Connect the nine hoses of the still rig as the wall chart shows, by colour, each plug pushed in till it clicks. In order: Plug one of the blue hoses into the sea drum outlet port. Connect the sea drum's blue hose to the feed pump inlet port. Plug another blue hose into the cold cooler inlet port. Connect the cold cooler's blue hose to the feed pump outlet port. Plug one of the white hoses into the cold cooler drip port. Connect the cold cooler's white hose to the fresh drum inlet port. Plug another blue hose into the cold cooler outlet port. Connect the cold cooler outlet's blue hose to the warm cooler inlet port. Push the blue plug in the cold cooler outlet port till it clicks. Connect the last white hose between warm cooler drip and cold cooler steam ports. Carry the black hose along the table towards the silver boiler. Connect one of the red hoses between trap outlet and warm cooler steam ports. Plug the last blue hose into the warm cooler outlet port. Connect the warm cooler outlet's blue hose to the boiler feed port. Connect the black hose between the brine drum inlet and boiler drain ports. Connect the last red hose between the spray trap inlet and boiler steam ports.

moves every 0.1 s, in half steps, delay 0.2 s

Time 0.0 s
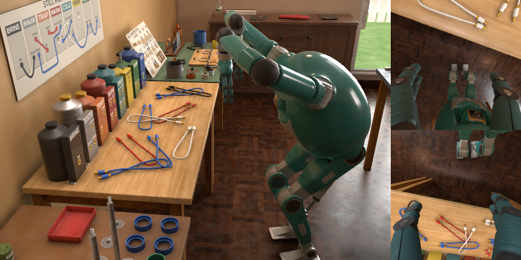C526 R546648706499600500513500401126t500425646i512574647m488574647e550605779 L530649636501600500487500599126t500575645i512426647m488426647e558604569

hold
R500494500e492504498 L500494500e496506500
R500482500e482508496 L502480501e486512502
R500466500e477502493 L500466500e482508505
R502452501499500502500e477494489 L500452500499500502500e484496506
R502446501e481484489 L502446501e489486508
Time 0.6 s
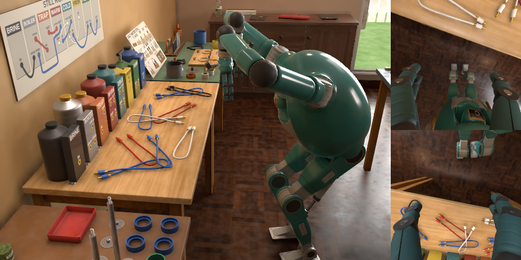C526 R546645706499600500513500401126t500425646i512574647m488574647e549606778 L530646637500600500487500599126t500575645i512426647m488426647e557605569

R502452501e487478489 L502452501e494480508
R500458500e491476491 L500458500e496478507
R498462499e493476492 L500460500e499476506
R498460499e493478492 L500460500e499476506
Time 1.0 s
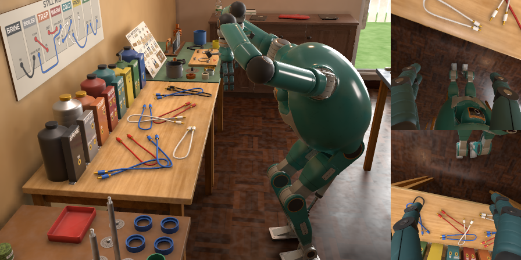C526 R546633706498600500513500401126t500425646i512574647m488574647e544601776 L531633637499600499487500599126t500575645i512426647m488426647e554601571

R500464500e493480492 L500466500e499480506
R500476500e495484496 L498480499501500498500e501486503
R498494499501500498500e492502494 L498496499e496502503
R498504499e492510494 L498504499
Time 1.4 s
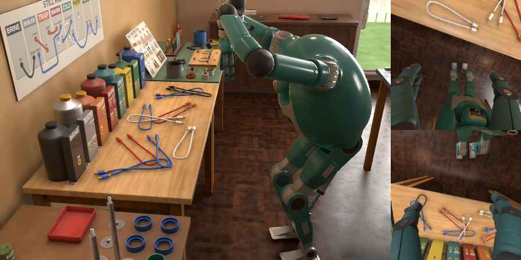C526 R546626706498600500513500401126t500425646i512574647m488574647e543598774 L531626637500600500487500599126t500575645i512426647m488426647e554597572

hold
L500494500500500500500
hold
L500496500t500496500i500504500m500504500
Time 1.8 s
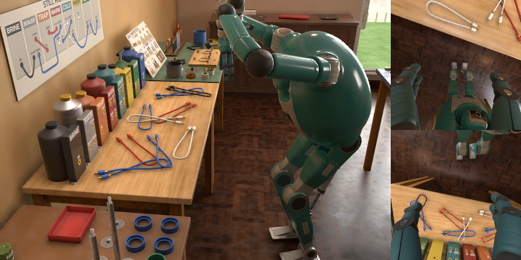C526 R546626706499600500513500401126t500425646i512574647m488574647e542598774 L530627636501600500487500599126t500575645i512426647m488426647e554597572

L500486500t500488500i500512500m500512500
L502478501t500488500i500512500m500512500
L502484501t500490500i500511500m500511500e502486501
Lt500493500i500511500m500511500e506490501
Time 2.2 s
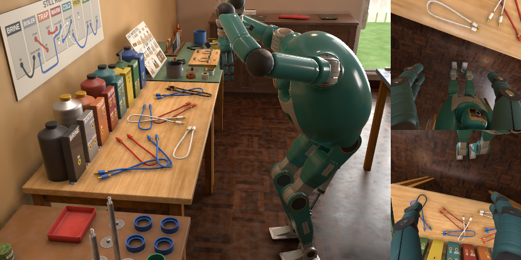C526 R546626706499600500513500401126t500425646i512574647m488574647e542598774 L530624636501600500487500599112t500565646i512436647m488436647e554596573

Lt500494500i500511500m500511500
Lt500494500i500511500m500511500
L500498500t500494500i500511500m500511500
Lt500493500i500511500m500511500
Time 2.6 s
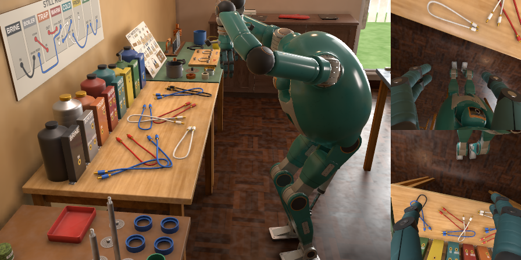C526 R546626706499600500513500401126t500425646i512574647m488574647e542598773 L530624636501600500487500599092t500557646i512448647m488448647e554595573

L501500503502500501500t500492500i500511500m500511500
L503502508505500498500t500491500i500512500m500512500
L505504513508500497500t500491500i500512500m500512500
L507508517512500495500t500491500i500512500m500512500e501502494
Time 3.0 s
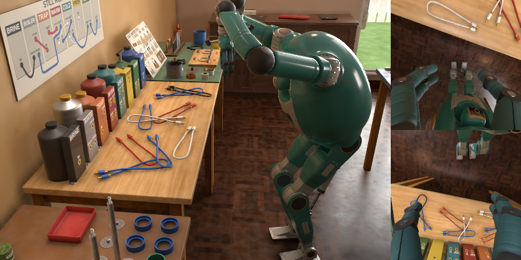C526 R546626706499600500513500401126t500425646i512574647m488574647e542598773 L530624637501600501487499599074t500550646i512459647m488459647e554595573

L511508523514500494500t500492500i500512500m500512500e504500491
R500500500 L513506529517500493500t500489500i500511500m500511500e503504490
L515506532522498491500t500488500i500506500m500506500e503506488
L518506536526496488500t500488500i500504500m500504500e505506485
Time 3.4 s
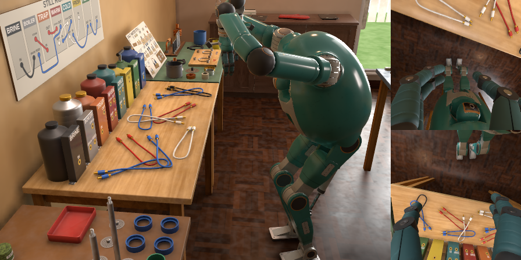C526 R546626706499600500513500401126t500425646i512574647m488574647e542598773 L533625643506599512487489599047t500538646i512475647m488475647e555596571

L520502541529496487500t500491499e507506486
L520500545531496486500t500491498i500508498m500508498e508506484
L521496548535494484500t500496500i500501500m500501500e507508486
L523490549536490482500t500493498i500505498m500505498e508510484
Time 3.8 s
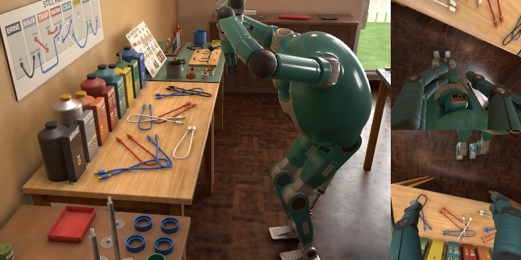C526 R546626706499600500513500401126t500425646i512574647m488574647e542598773 L537626652514593533482470594030t500526645i512479647m488479647e556597568

L522482551539486479500t500486496i500509497m500509497e508512484
L519476552540484477500t500499500i500498500m500498500e509514482
L516470550541482475500e510516480
L509462549544480473500i500493502m500493502e514514476
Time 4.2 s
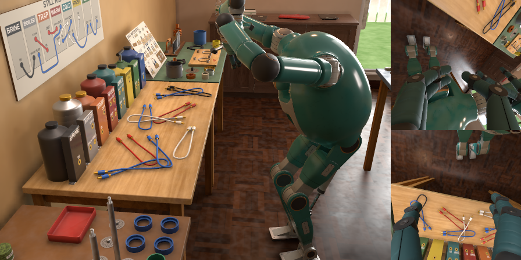C526 R546626706499600500513500401126t500425646i512574647m488574647e542599773 L542622664523577559467449579012t500515643i512486644m488486644e558600565

L499456542545476471500e516510477
L490450538544470468500e517514475
L479450530544468466500e515514478
L464446523544464464500e515516478
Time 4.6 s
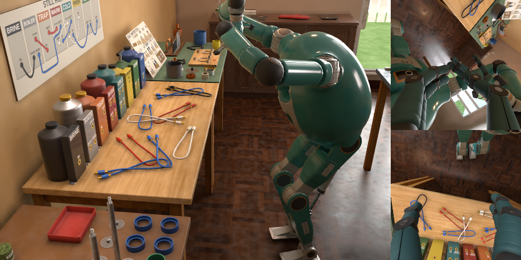C526 R546626706499600500513500401126t500425646i512574647m488574647e542598773 L543613674524552582445437556025t500522645i512480646m488480646e560601561

L452450512543460461500e519514476
L442456501542456460500e517516479
L432460489538454459500e520510477
L427472480536452453500e519510478
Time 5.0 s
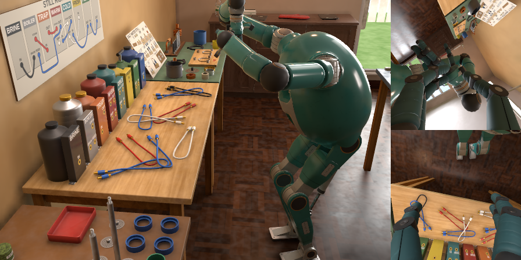C526 R546626706499600500513500401126t500425646i512574647m488574647e542598773 L532600678503513599415449510025t500522645i512479646m488479646e565605555

L432480476534452448500e519508480
L449492477533458441500
L470500483531464433500
L481510489526468428500e506496496
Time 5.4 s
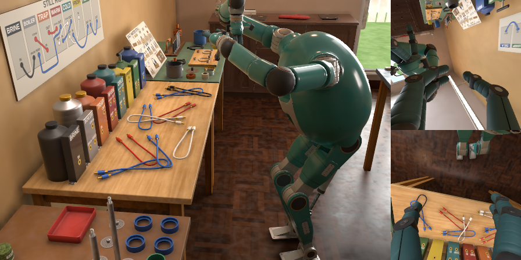C526 R546626706499600500513500401126t500425646i512574647m488574647e542598773 L517595673470493595405489469025t500522645i512479646m488479646e569606551

L478520491522468428500e500492500
L462534486517464428500e492486512
L445536475514458431500e488484516
L436538467510456434500e486478520
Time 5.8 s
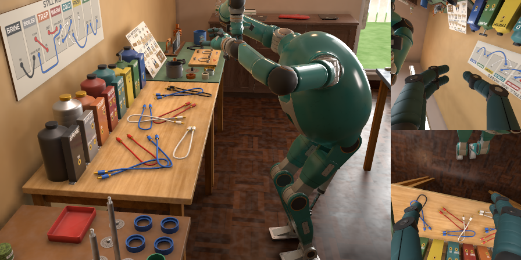C526 R546626706499600500513500401126t500425646i512574647m488574647e542598773 L512598671447499585421538452025t500522645i512479646m488479646e569605551

L439544461507454436500e483480521
L450548456502452436500
L467550455499454437500
L485550457496458440500
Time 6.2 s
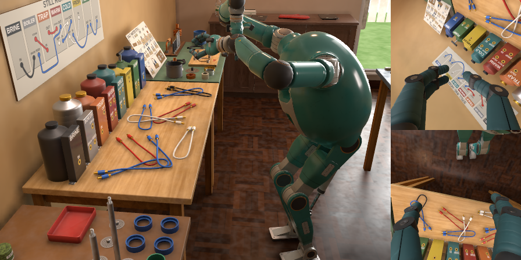C526 R546626706499600500513500401126t500425646i512574647m488574647e542599773 L497610661426531560477572435025t500522645i512479646m488479646e566600556

L502550459492462443500
L518546462491464445500
L532542467491468446500
L542534469489472450500
